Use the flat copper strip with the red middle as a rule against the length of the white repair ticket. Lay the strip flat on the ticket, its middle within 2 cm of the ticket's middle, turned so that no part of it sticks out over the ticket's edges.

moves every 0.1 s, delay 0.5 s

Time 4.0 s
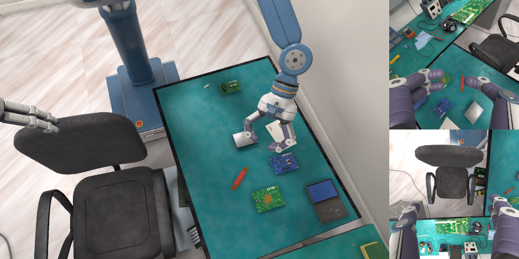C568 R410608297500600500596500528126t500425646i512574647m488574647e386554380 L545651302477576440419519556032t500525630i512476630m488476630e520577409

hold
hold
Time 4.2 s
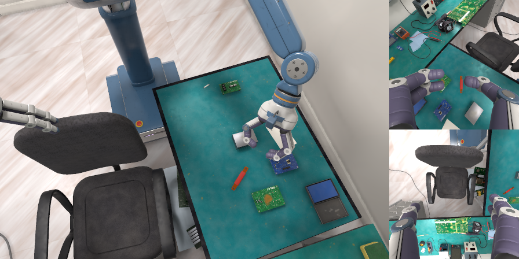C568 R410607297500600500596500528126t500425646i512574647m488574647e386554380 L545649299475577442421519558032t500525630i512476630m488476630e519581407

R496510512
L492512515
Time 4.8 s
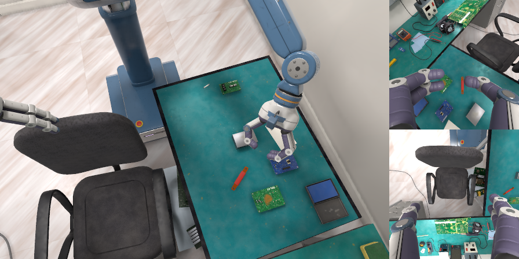C568 R410608297500600500596500528126t500425646i512574647m488574647e386554380 L545649299476577440421520558032t500525630i512476630m488476630e519581407

R497510510 L491515514
R497513511e506536477 L491518514e498539487
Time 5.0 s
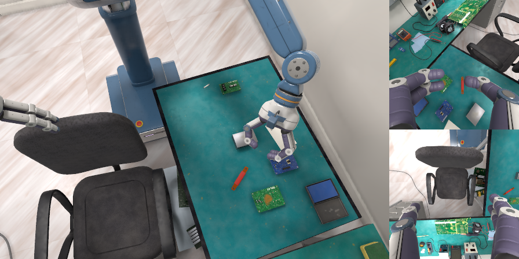C568 R410608298500600500596500528126t500425646i512574647m488574647e386554380 L545648299476577440421520557032t500525630i512476630m488476630e520581407

R497517511e506542477 L492521514e498545487
R497522510e506546477 L492525513e498549487
R497526509e506548477 L492528513e498551487
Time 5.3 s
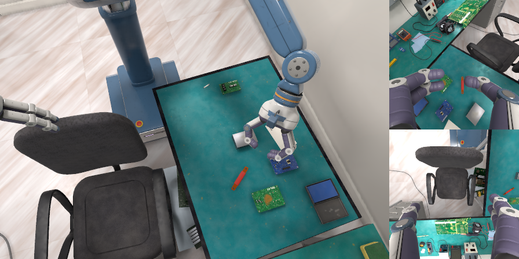C568 R410608297500600500596500528126t500425646i512574647m488574647e386554380 L545648299476577440421520557032t500525630i512476630m488476630e520581407

R497529509e506549478 L492532513e498553487
R497531510502500500500e506548479 L493534512e498555487
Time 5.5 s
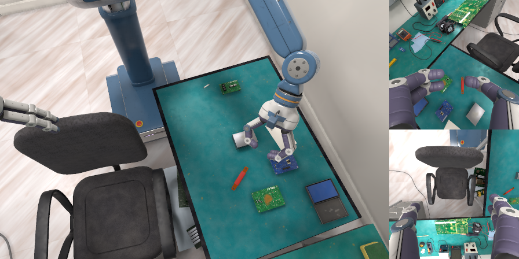C568 R410608297500600500596500528126t500425646i512574647m488574647e386555380 L545649299476577440421520557032t500525630i512476630m488476630e520582407

R497529510e506548479 L493532512502500501500e498555487
R497527509e506549479 L493531512e498554488
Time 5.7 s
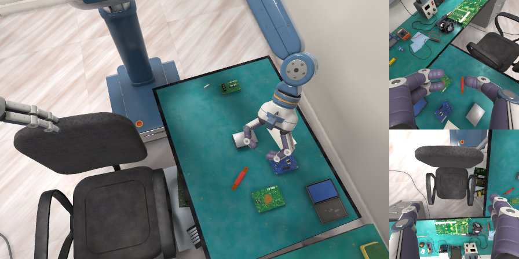C568 R410611297500600500596500528126t500425646i512574647m488574647e386558380 L545652299476577440421520557032t500525630i512476630m488476630e520585407

R498524509e507549478 L493527512e498552488
R498523508e507549478 L493527512e498552488
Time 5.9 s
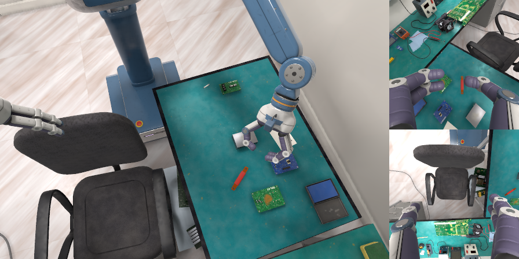C568 R410615297500600500596500528126t500425646i512574647m488574647e386562380 L545656299476577441421519558032t500525630i512476630m488476630e520589407

R498522508e507548479 L493526512e498551489
R498521508e506547479 L494525511e498550489
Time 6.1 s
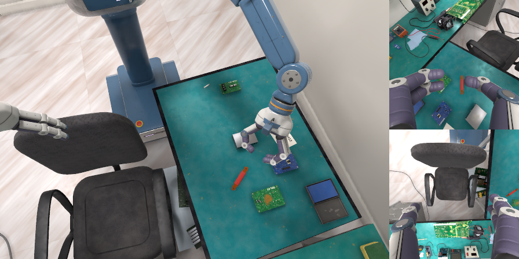C568 R410620297500600500596500528126t500425646i512574647m488574647e386566380 L545661299476577441420519558032t500525630i512476630m488476630e520594406

R498521507500500500500e506546479 L494524511e498550489
R498523507e506547480 L494526511501500501500e498552489
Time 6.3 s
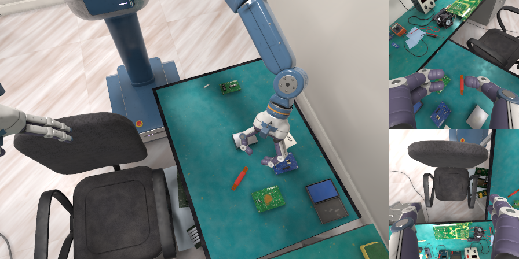C568 R410626298500600501596500528126t500425646i512574647m488574647e386570380 L545667299476577441421520558032t500525630i512476630m488476630e520599406

R498523507e506549479 L494526511e498552489
R498523507e506549479 L495526510e498553489
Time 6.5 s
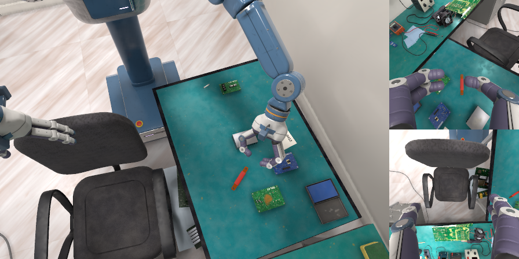C568 R410629298500600501596500528126t500425646i512574647m488574647e386575380 L545670299476577441421520558032t500525630i512476630m488476630e520603406

R498523506e506549479 L495525509e498553488
R498521506e506548479 L495524509e498551489
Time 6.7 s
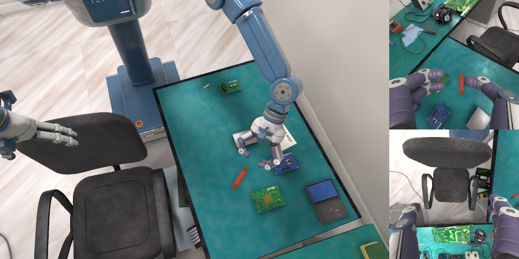C568 R410633298500600501596500528126t500425646i512574647m488574647e386579380 L545674299476577441421519558032t500525630i512476630m488476630e520607406

R498520506e506548479 L495523510e498550489
R498519505e506548480 L495523510e498550489
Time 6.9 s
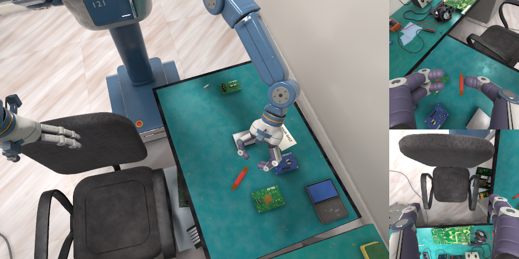C568 R410637298500600500596500528126t500425646i512574647m488574647e386583380 L545678299476577440421520558032t500525630i512476630m488476630e520611406

R499519505e506546480 L496522509e498549489
R499518505499500500500e506544481 L496521508e498549489
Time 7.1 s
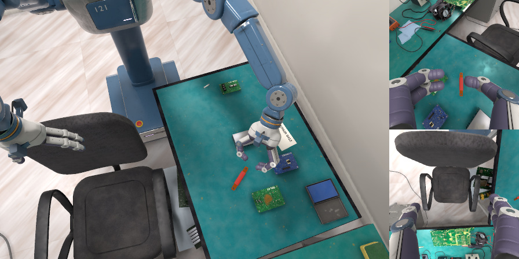C568 R410642298500600500596500528126t500425646i512574647m488574647e386588380 L545683299476577440421520558032t500525630i512476630m488476630e520616406

R499517505e506545481 L496519508500499500500e498548490
R498521506e506548480 L496523508e498551490
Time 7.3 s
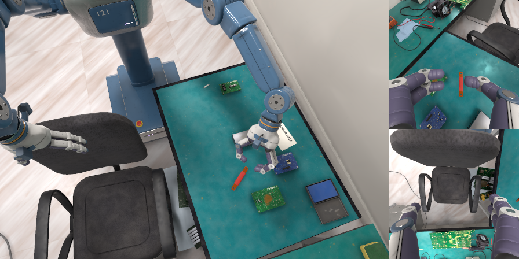C568 R410646298500600501596500528126t500425646i512574647m488574647e386592380 L545687299476577441421520558032t500525630i512476630m488476630e520620406

R498523505e506549480 L496523508e498553489
R499522504e506549480 L497522507e498553489
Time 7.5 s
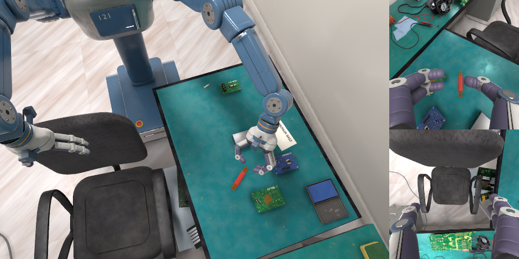C568 R410650298500600501596500528126t500425646i512574647m488574647e386596379 L545691299476577441421519558032t500525630i512476630m488476630e520625406

R499521505e506548480 L497521506500500500500e499552489
R498522505e506548480 L497522507e499552489
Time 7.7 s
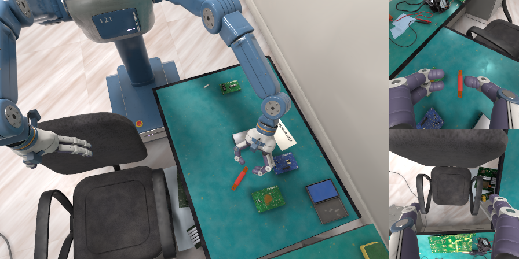C568 R410655298500600500596500528126t500425646i512574647m488574647e386600380 L545696299476577441420519557032t500525630i512476630m488476630e519628406

R498521505e506548480 L497521507e499551490
R498522505e506548480 L498521506e499551490
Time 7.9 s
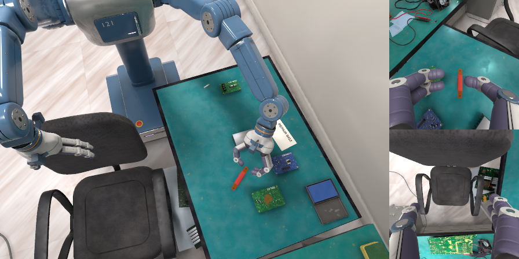C568 R410659298500600500596500528126t500425646i512574647m488574647e386605380 L545700299476577440420520557032t500525630i512476630m488476630e519634406

R499522505e506547481 L498521506e499551490
R499522505e506547481 L498520506e499551490
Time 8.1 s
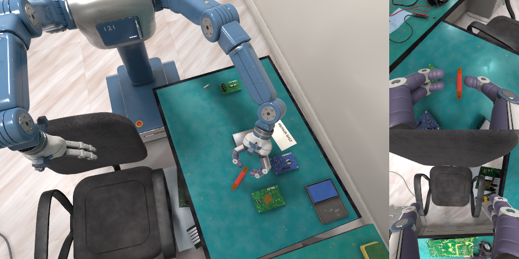C568 R410664298500600500596500528126t500425646i512574647m488574647e386610380 L545704299476577440420519557032t500525630i512476630m488476630e519638406

R499520505e506548480 L497518506e498549490
R499516505e506549480 L497515506e498548491
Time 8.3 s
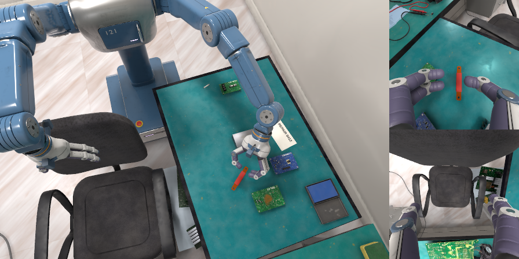C568 R410669298500600500596500528126t500425646i512574647m488574647e386615380 L545709299476577441420520557032t500525630i512476630m488476630e519643406

R498513505e506544480 L498511506e499544491
R498508504e505535481 L498506505e499537490
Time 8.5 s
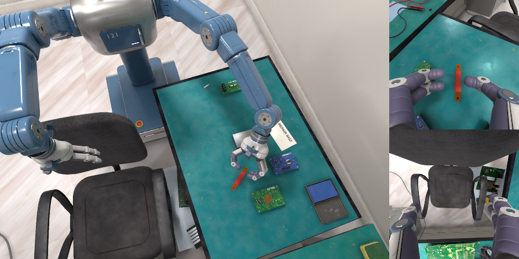C568 R410673298500600500596500528126t500425646i512574647m488574647e386620379 L545714299476577441420519557032t500525630i512476630m488476630e519648406

R498505505e505528480
L497500506
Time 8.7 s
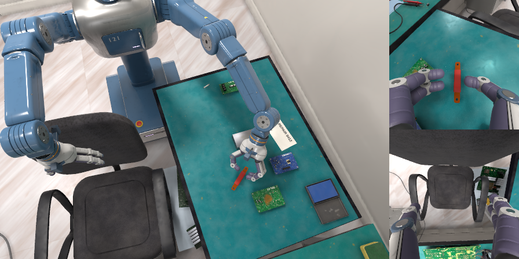C568 R410678298500600500596500528126t500425646i512574647m488574647e386625379 L545719299476577441420519557032t500525630i512476630m488476630e519653406

hold
hold
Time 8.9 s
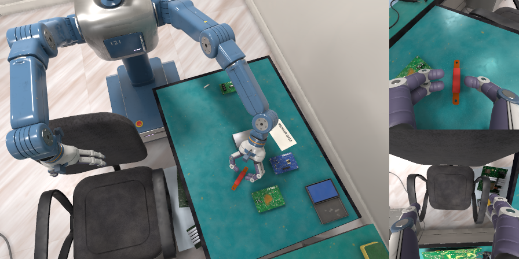C568 R410681298500600500596500528126t500425646i512574647m488574647e386630379 L545722299476577441420519557032t500525630i512476630m488476630e519657406

hold
L498501506
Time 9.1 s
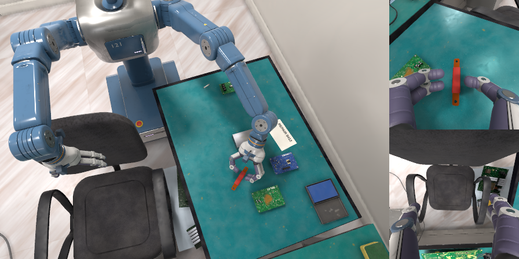C568 R410682297500600500596500528126t500425646i512574647m488574647e386631379 L545723299476577441420519557032t500525630i512476630m488476630e519658406

L497503505
L497505505
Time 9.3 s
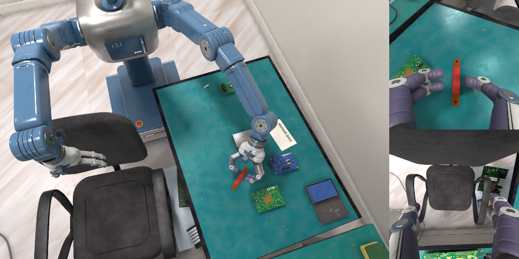C568 R410683298500600500596500528126t500425646i512574647m488574647e386630379 L545723299476577441420519557032t500525630i512476630m488476630e519658406

L497505505
L497504505500499499500
L497504505
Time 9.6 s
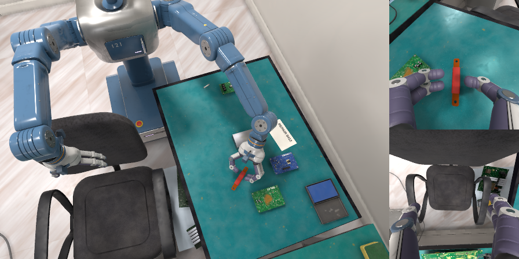C568 R410683298500600500596500528126t500425646i512574647m488574647e386630379 L545724299476577441420519557032t500525630i512476630m488476630e519658406

L497504505
L497505505
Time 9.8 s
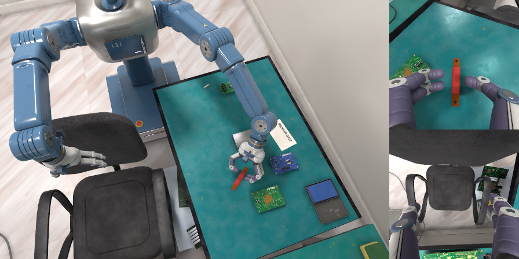C568 R410683298500600500596500528126t500425646i512574647m488574647e386630379 L545725299476577441420519557032t500525630i512476630m488476630e519659405

L496505505499500499500
L496504505
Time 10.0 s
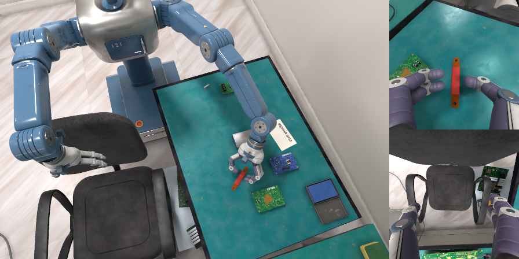C568 R410683298500600500596500528126t500425646i512574647m488574647e386630379 L545726299476577441420519557032t500525630i512476630m488476630e519660405

L497503505500499499500
L497504505
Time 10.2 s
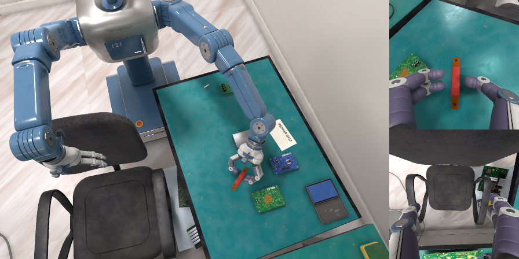C568 R410683298500600500596500528126t500425646i512574647m488574647e386630379 L545727298477577441420520557032t500525630i512476630m488476630e519660405

L497504505
L497504506
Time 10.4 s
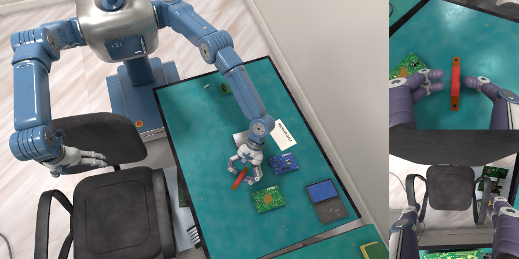C568 R410683298500600500596500528126t500425646i512574647m488574647e386630379 L545729298477577441420520557032t500525630i512476630m488476630e519661405

L498504506
L498505507
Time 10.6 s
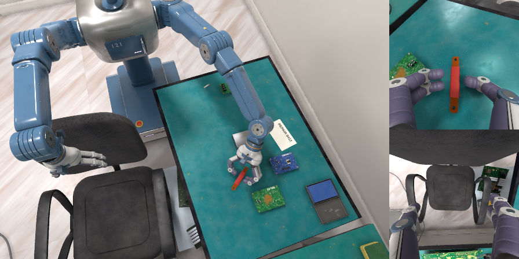C568 R410683298500600500596500528126t500425646i512574647m488574647e386630379 L545730298477577441420521557032t500525630i512476630m488476630e518661404

L497505507
L497498507
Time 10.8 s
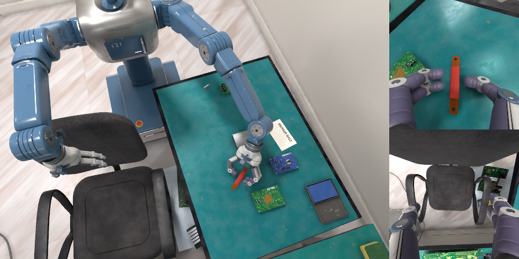C568 R410683298500600500596500528126t500425646i512574647m488574647e386630379 L544731298478578441420521557032t500525630i512476630m488476630e518662404

L498498506
hold
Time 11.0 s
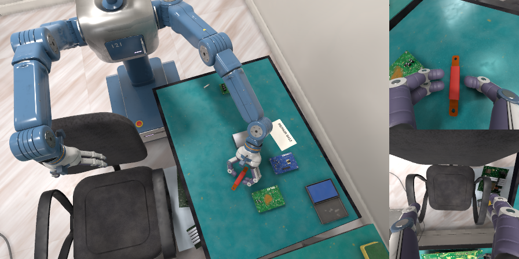C568 R410683298500600500596500528126t500425646i512574647m488574647e386630379 L545732297478578441420521557032t500525630i512476630m488476630e518663404

hold
hold
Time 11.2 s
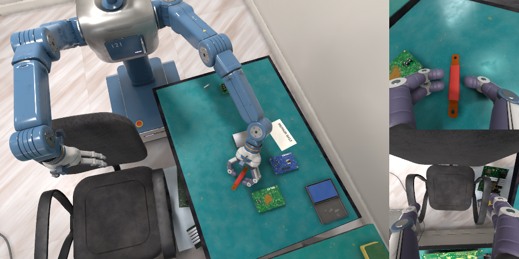C568 R410683298500600500596500528126t500425646i512574647m488574647e386630379 L544733297478577441420521556031t500525629i512476630m488476630e518663404

hold
L497500507
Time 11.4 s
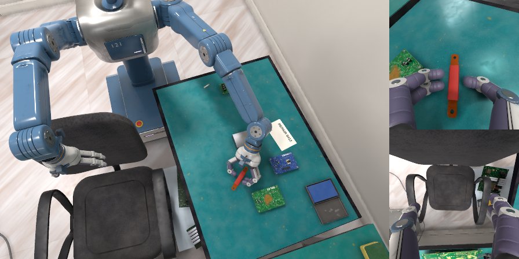C568 R410683298500600500596500528126t500425646i512574647m488574647e386630379 L545732297478578441420521557032t500525629i512476630m488476630e518663404

L497501507
hold
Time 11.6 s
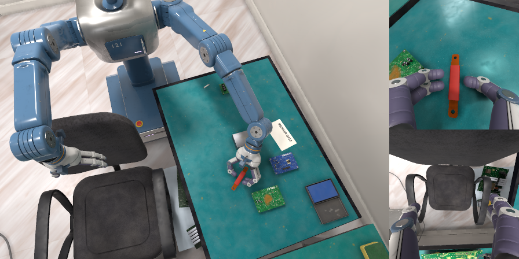C568 R410683298500600500596500528126t500425646i512574647m488574647e386630379 L545732297478578441420521557032t500525629i512476630m488476630e518663404

hold
L498501506t500496500i500505500m500505500
hold
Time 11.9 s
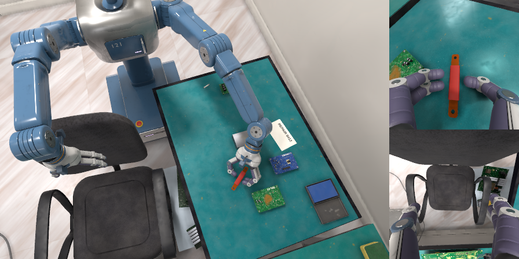C568 R410683298500600500596500528126t500425646i512574647m488574647e386630379 L545732297478578441420521557032t500525629i512476630m488476630e518663404

Li500505500m500505500
Lt500497500i500505500m500505500
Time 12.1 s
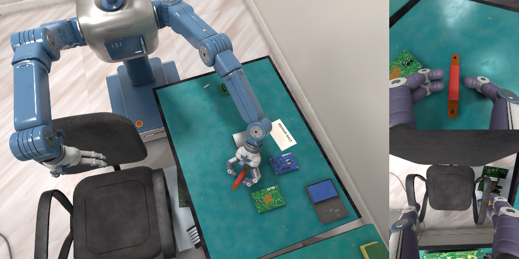C568 R410683298500600500596500528126t500425646i512574647m488574647e386630379 L544733298478577441420521556031t500524629i512476630m488476630e518663404

Li500505500m500505500
Lt500502500i500505500m500505500
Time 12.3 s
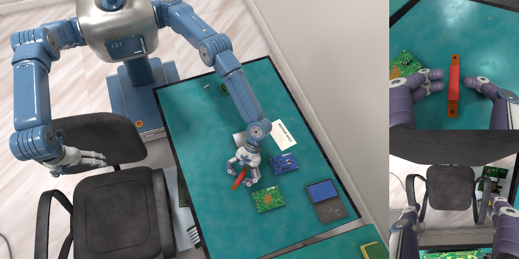C568 R410683298500600500596500528126t500425646i512574647m488574647e386630379 L544733298478577441420521557030t500524629i512476630m488476630e518663404

Li500505500m500505500
Li500505500m500505500
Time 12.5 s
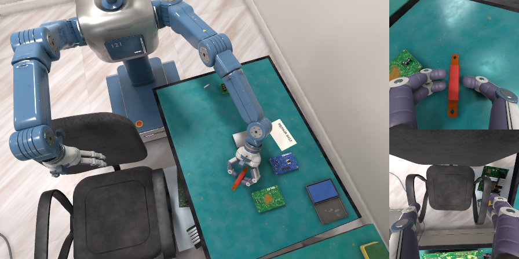C568 R410683298500600500596500528126t500425646i512574647m488574647e386630379 L544733298478578441420520557024t500522629i512480630m488480630e518663403

Li500505500m500505500
Li500505500m500505500
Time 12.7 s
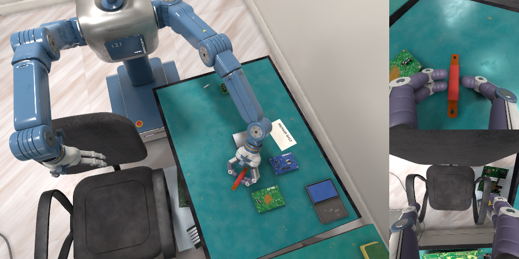C568 R410683298500600500596500528126t500425646i512574647m488574647e386630379 L544733298478578441420520557020t500520629i512483630m488483630e518664403

Li500505500m500505500
Li500505500m500505500
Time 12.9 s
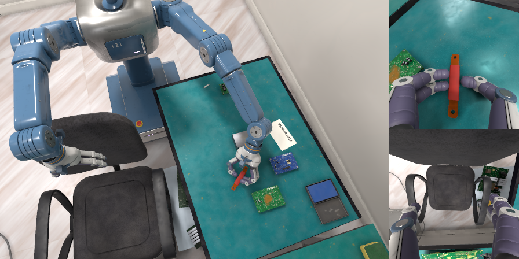C568 R410683298500600500596500528126t500425646i512574647m488574647e386630379 L545733297478578441420521557019t500521629i512485630m488485630e518664403

Li500505500m500502500
Lt500492498i500503498m500503498
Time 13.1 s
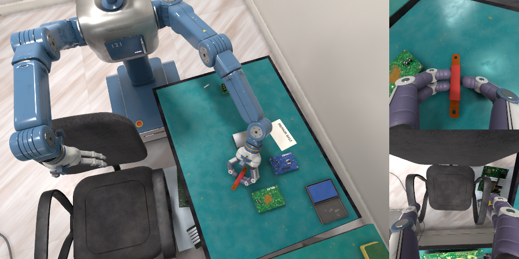C568 R410683298500600500596500528126t500425646i512574647m488574647e386630379 L545733297478577441420521557018t500522629i512488631m488487631e518664403

Lt500487495i500506496m500507496
Lt500483493i500508494m500511494
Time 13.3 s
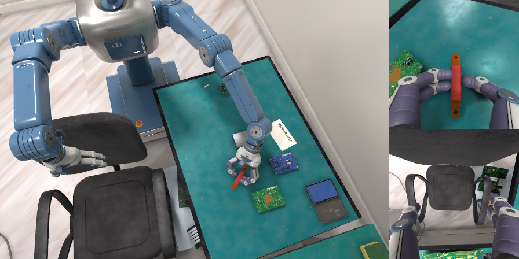C568 R410683298500600500596500528126t500425646i512574647m488574647e386630379 L545733297478577441420521556016t500523629i512491631m488488631e518663403

Lt500487494
Lt500487494i500505498m500513495
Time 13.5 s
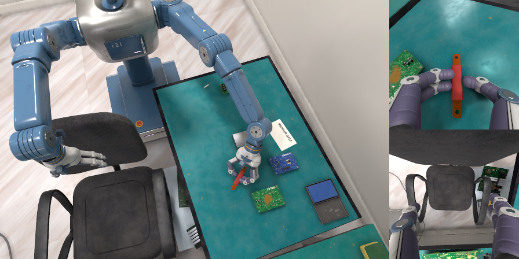C568 R410683298500600500596500528126t500425646i512574647m488574647e386630379 L545732297478577441420521556014t500523629i512494631m488489631e518663404

L497497506t500487493m500514494
L498489506i500502500m500515493
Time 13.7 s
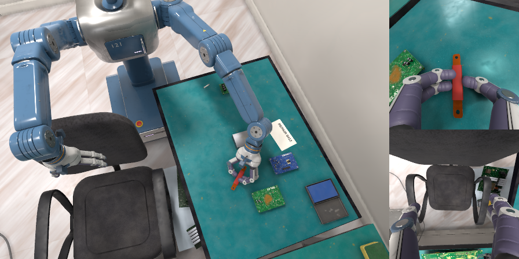C568 R410683298500600500596500528126t500425646i512574647m488574647e386630379 L545733297478578441420521557008t500519628i512496629m488490629e518663403

L500477507500497500500t500488494i500501501
L503465511499492500500t500493496i500498502m500513494
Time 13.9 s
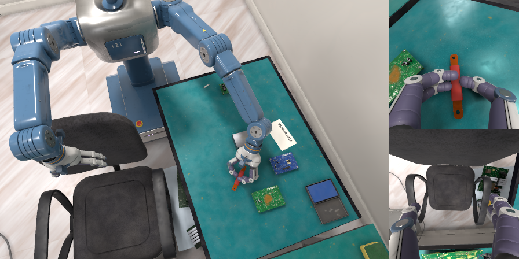C568 R410683298500600500596500528126t500425646i512574647m488574647e386630379 L545733298478578441420521557005t500517629i512501626m488489630e518663404

L512461519499488499500t500494496
L524466530500485499500t500492495i500499501
